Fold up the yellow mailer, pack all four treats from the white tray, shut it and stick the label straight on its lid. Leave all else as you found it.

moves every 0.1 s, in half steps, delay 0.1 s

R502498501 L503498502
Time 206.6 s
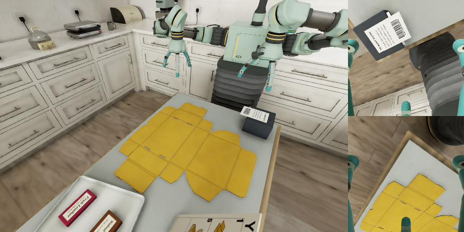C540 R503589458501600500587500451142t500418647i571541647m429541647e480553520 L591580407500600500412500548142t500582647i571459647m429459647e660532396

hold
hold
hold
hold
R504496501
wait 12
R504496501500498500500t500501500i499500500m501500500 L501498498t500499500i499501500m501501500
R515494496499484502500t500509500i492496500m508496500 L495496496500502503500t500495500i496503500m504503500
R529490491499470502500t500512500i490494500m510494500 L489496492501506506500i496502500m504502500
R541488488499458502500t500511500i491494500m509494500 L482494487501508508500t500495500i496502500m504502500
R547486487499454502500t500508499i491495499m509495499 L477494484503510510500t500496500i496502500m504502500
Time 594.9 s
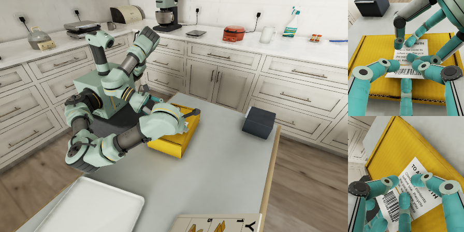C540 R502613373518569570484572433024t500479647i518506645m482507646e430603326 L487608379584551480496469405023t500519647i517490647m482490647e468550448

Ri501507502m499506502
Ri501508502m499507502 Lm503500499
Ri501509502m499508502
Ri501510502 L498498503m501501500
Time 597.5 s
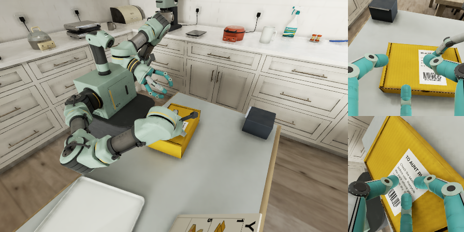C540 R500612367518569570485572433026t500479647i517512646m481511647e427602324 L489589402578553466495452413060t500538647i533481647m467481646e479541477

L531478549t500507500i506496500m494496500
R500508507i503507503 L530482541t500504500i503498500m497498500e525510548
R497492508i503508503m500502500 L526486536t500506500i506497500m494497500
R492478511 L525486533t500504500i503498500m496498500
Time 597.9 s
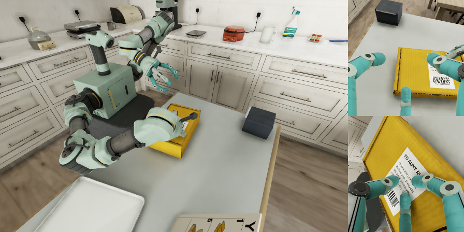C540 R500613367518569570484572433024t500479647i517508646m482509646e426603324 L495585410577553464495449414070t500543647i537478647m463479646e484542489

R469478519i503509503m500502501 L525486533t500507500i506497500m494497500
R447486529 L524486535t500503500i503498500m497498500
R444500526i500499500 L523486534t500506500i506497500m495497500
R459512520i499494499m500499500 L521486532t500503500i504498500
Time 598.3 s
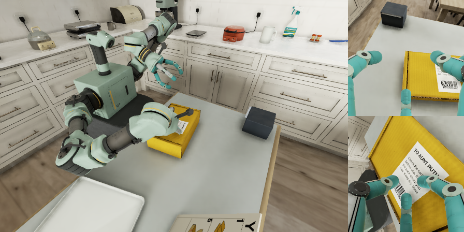C540 R495610370517569570484572433030t500479647i520517649m482511647e424602323 L499583415577553465495450414082t500549647i542476647m458476646e487543496

R480518510i498494498 L524486532t500506500i505497500m495497500
R494522505 L525486533t500503500
Ri499499499 L525488533t500505500i505497500m495497500
Rm500501500 L524488535
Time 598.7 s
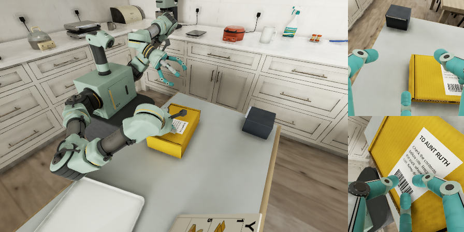C540 R491613371517569570484572433025t500479647i518508646m482508646e420605321 L503581420577553465495450414093t500555647i547473647m453473646e488544503

Ri499504501 L525488533t500506500i505497500m495497500
R501504506i500505501m499504501 L525486533t500503500i503498500m497498500
R501488506i500506502m499505501 L524486532t500505500i504498500m496497500
R503474510i500507502m499506501 L522488531m497498500
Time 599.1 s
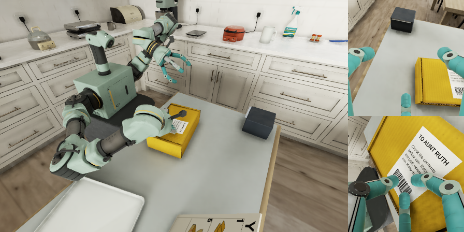C540 R491613371517569570484572433024t500479647i518506645m482507646e420606320 L507579425577553465495450414104t500560647i552470647m448470647e490546510

R510474524i500507502 L516490522i502499500
R513484539i500502500m499501500 L508494513
R513502539i500499500m500498500
R508514526i500498499
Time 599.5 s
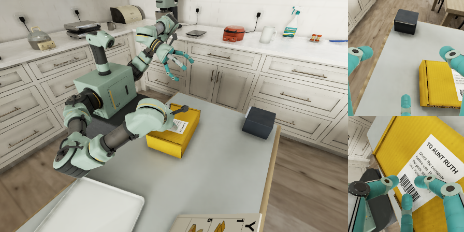C540 R493611375517569570484572433028t500479647i518513647m481512647e422604322 L510578429577553465495450414109t500563647i554469647m446468647e490547514

R505518511
R499520504
Ri501500500
Ri501502501
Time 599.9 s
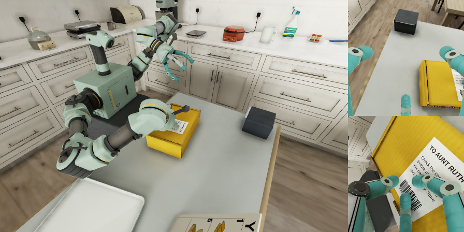C540 R494613377517569570484572433024t500479647i518508645m482509646e424606322 L510578429577553465495450414109t500563647i554469647m446468647e490547514

Rm499503501
R500504503i501505502
R501490506m499504501
R501476508i501506503
R510474524i501506502m499505501
R515484538i501503501m499501501
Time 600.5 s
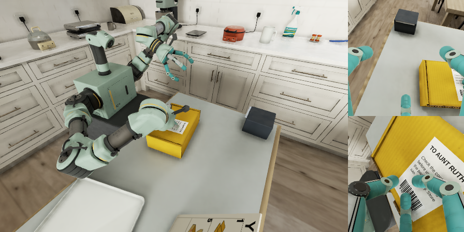C540 R494612378517569570484572433026t500479647i518510647m482511646e424605322 L510578428577553465495450414109t500563647i554469647m446468647e490547514

R513500539i500499499m500499500
R508514526i500498499
R503520512i500498499
R499520504
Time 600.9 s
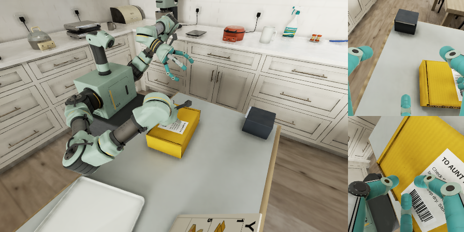C540 R496611383517569570484572433027t500479647i518512647m482511647e427605324 L510578429577553465495450414109t500563647i554469647m446468647e490547514

hold
R498510503
Ri500504501
R500504503m499503501
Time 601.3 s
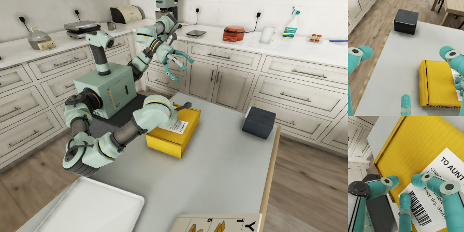C540 R496613383517569570484572433024t500479647i518507645m483508646e427606324 L510578429577553465495450414109t500563647i554469647m446468647e490547514

R503488502i500506502m499504502
R510474500i500507502
R530474489m499505501
R548484481i501502501m500501500
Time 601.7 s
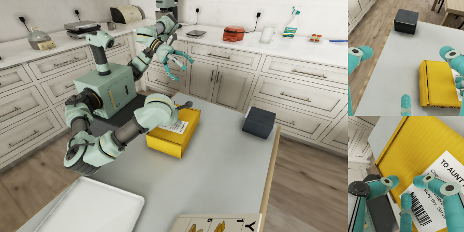C540 R497611383517569570484572433027t500479647i518512647m482511647e428605324 L510578429577553465495450414109t500563647i554469647m446468647e490547514

R550500479i500498500m500499500
R537512487
R517518493i500498499m500499499
R504520498
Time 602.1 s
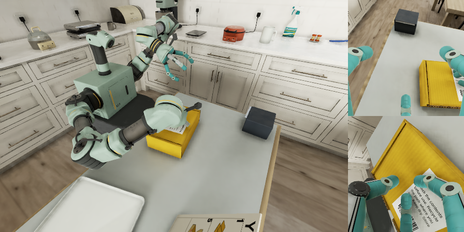C540 R505612380517569570484572433027t500479647i518511647m482511647e433602328 L510578429577553465495450414109t500563647i554469647m446468647e490547514

R500514500
hold
Rm500503501
Ri501505502
Ri502506502m500504502
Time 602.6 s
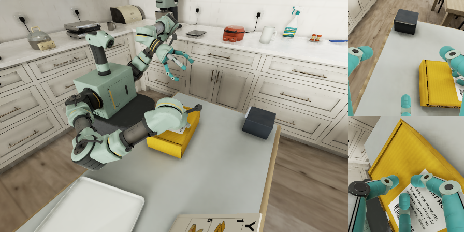C540 R505613379517569570484572433024t500479647i517507645m482508646e433603328 L510578429577553465495450414109t500563647i554469647m446468647e490547514

Ri502507503m500505502
Ri502508503m500506502
Ri502509503
Rm500507502
Ri503510502
Rm499507501
Ri503510502m499508501
Ri503511502 L500498500
hold
Ri503511503m499508502
Ri503511503
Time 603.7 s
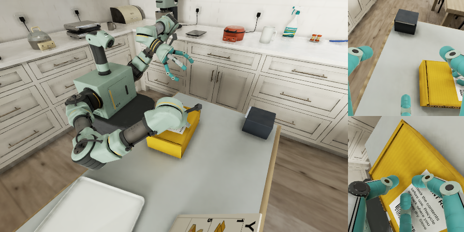C540 R505613379517569570485572433025t500479647i517509646m482510646e433603328 L510578429577553465495450414109t500563647i554469647m446468647e490547514

Ri503512503
Ri504512503m499508502
hold
R500514500i504512503
R500518500m498508502
R500520500i504513503
Rm498509502
R502520501i504514503
hold
R499510502i504515503m497510502
R498492503m497511502
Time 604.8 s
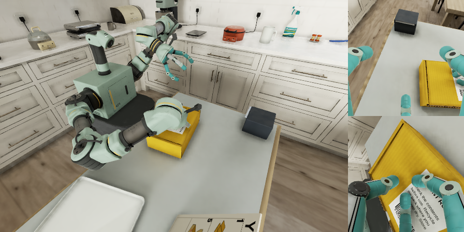C540 R505613379518569570485573433024t500479647i518508646m483509646e433604328 L510578429577553465495450414109t500563647i554469647m446468647e491547514

R480486510i505516503
R456490520m497510502
R442502522
R448514521i500509501m499504501
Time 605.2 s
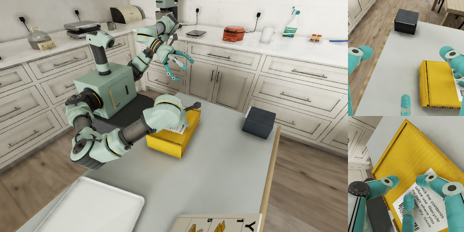C540 R503611380517569570484572433032t500479647i522515648m482517647e431603327 L511578429577553465495450414109t500563647i554469647m446468647e490547514

R468522514i498506501
R483530510i497506501m499502501
R493530507i496506500m497502501
R497528508i496508500m495502502
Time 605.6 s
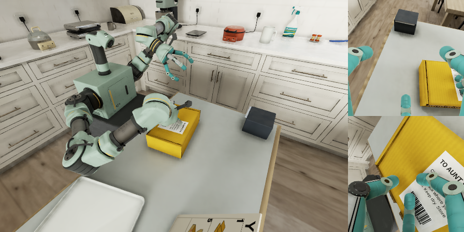C540 R496612382519569570485572433029t500479647i523512648m486515646e427605324 L510578428577553465495450414109t500563647i554469647m446468647e490547514

Ri495510501m493503503
Ri495511501m491504504
Ri496513501m491505504
Rm491506504
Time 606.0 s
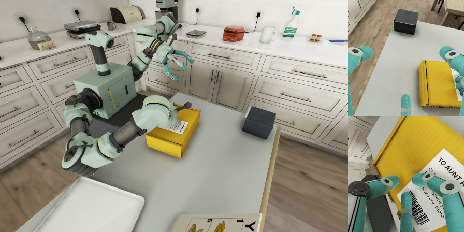C540 R496613382519569570485572433023t500479647i519507646m485509645e427606324 L510578428577553465495450414109t500563647i554469647m446468647e490547514

Ri497515502m491507504
Rm491508504
R496514509i497516502m491508504
R495500506i497517502m490509504
R493484503
R485484484i498517502m491509504
R476492468
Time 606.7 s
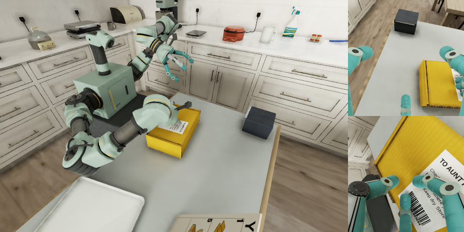C540 R496612383518569570485572432028t500479647i517512647m479511648e427605324 L510578429577553465495450414109t500563647i554469647m446468647e490547514

R477508466i501509501m499503501 L497498500
R485518479i502506501m502500500
R493528493i503505501m503499499
R497530498i502506501m504500499
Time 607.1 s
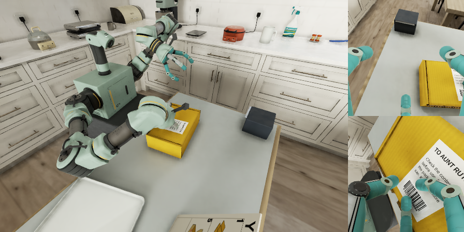C540 R493611378517569570485572433032t500479647i515516647m475514649e424605322 L510578429577553465495450414109t500563647i554469647m446468647e490547514

R498528499m505502499
Ri503510502m505504499
Rm504505499
R501516506i504513504m504506500
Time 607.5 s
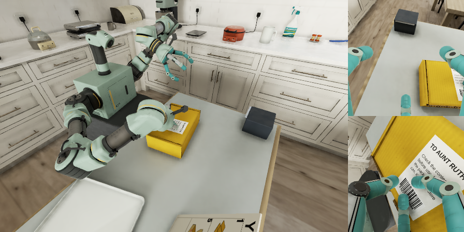C540 R493613377518569570485572433025t500479647i516508645m479507647e423606322 L510578428577553465495450414109t500563647i554469647m446468647e491547514

R499498504i504514504m503507500
R498484499i505515505m503508501
R491482481i505515504m503508501
R484490464i505513503
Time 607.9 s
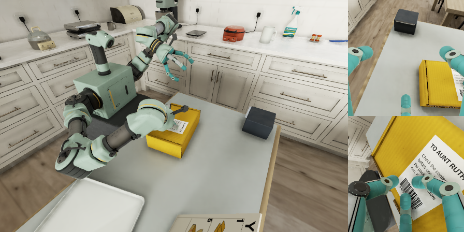C540 R493613377517569570484572433025t500479647i516511646m483511646e423606322 L510578428577553465495450414109t500563647i554469647m446468647e491547514

R481504464i505509502m499498500
R486518478i503508501m498495500
R493526493i503506501
R498528499i502507501
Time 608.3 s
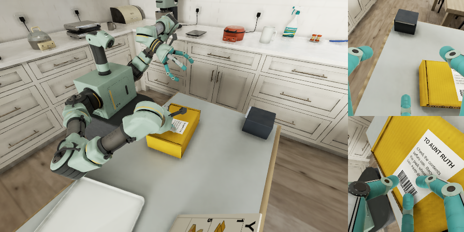C540 R491612372517569570485572433028t500479647i519513648m482513647e420605321 L510578428577553465495450414109t500563647i554469647m446468647e490547514

R499524502
hold
hold
R501514506m500505501
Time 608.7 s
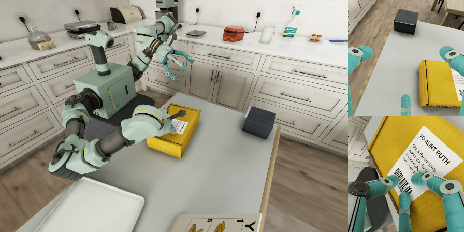C540 R490613371518569570485572433025t500479647i520506646m482507646e419606320 L510578428577553465495450414109t500563647i554469647m446468647e491547514

R505498504i501515503m500506501
R513482499i501516503
R537480490i501517503m500507501
R556486477i502514503m499503501
R554502477i503510502m499499500
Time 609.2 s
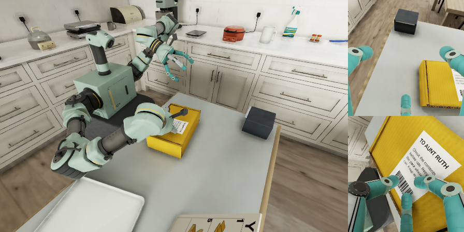C540 R493611371517569570484572433028t500479647i517515647m482512647e421604321 L510578428577553465495450414109t500563647i554469647m446468647e491547514

R538516485i505506502m500497500
R517526493i506504502
R507530497i509505503
R503526502i512507505
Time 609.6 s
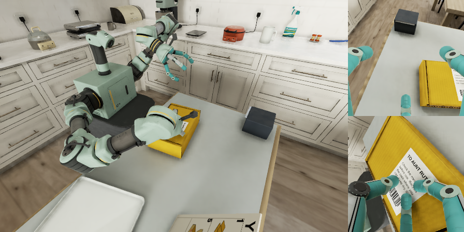C540 R500612368517569570484572433024t500479647i511514645m482511647e427602324 L510578429577553465495450414109t500563647i554469647m446468647e490547514

Ri513510506
Ri515511507
Ri516513507m500505501
Ri517513507
Ri518515507m499506501
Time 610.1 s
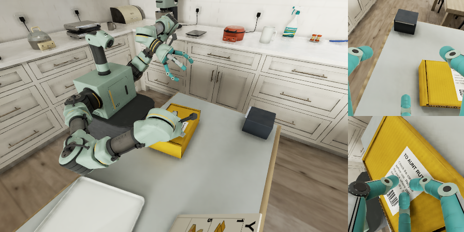C540 R499613367518569570484572433020t500479647i512507644m482507646e426603324 L510578428577553465495450414109t500563647i554469647m446468647e491547514

Ri519515507m499507501
Ri520516507m499508502
Ri521517507
Ri521518507m498508502
R505506504m497508503
R505482504i521519507m497509503
R501456498i521519506
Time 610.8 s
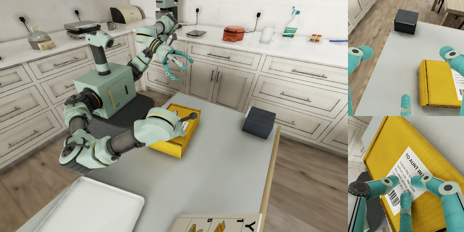C540 R500613368517569570485572433024t500479647i518508647m483510646e426603324 L510578428577553465495450414109t500563647i554469647m446468647e491547514

R493432493i517518504m497506501
R473422476t500492500i517516499m493501499
R451422455t500484500i507503496m487503499
R432432434t500485500i499494496m488503499
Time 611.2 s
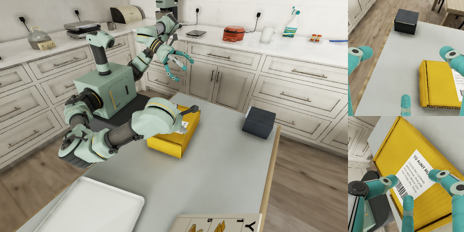C540 R498603365517569570484572433051t500475647i538528651m478516647e427596326 L510578428577553465495450414109t500563647i554469647m446468647e490547514

R423440422i494492497m492502499
R418448419i494494498
R413456422
R407462428t500492500i505502500m492504500
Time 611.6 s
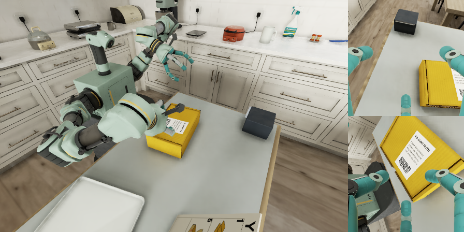C540 R486593352517569570484572433060t500462647i534520647m468519646e418589323 L510578428577553465495450414109t500563647i554469647m446468647e490547514

R402468431t500483500i514507500m485508500
R399472435t500477500i520511500m479512500
R400474437t500482500i516509500
R411478446
